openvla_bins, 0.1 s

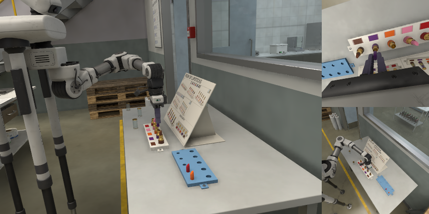R -13 60 1150, 7 96 26, -16 -25 96, 11. Base. Camera 459, -7 -96 -26

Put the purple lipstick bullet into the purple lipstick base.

128 130 129 128 128 128 21 128 128 128
